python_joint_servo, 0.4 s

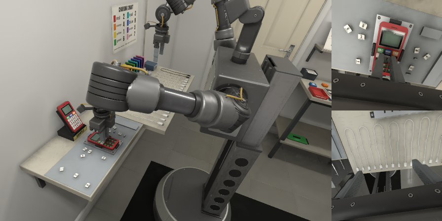R joints 162 12 -147 120 -30 47 -173, 422 -179 277, 0 0 -100, 0 -100 0, 110. L joints 112 33 -123 106 -65 12 -25, 518 267 45, 0 0 -100, -10 -99 0, 14. Torso joints 674. Base. Camera 208 790 645, 10 -80 -59, -97 -22 14
right.servo_j([2.820, 0.207, -2.558, 2.088, -0.515, 0.817, -3.011])
right.gripper.move(0.110)
left.servo_j([1.961, 0.570, -2.149, 1.854, -1.141, 0.214, -0.439])
left.gripper.move(0.014)
torso.move(0.674)
base.move(0.000, 0.000, 0.000)

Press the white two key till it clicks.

left.servo_j([1.941, 0.568, -2.153, 1.848, -1.131, 0.198, -0.450])
left.gripper.move(0.011)
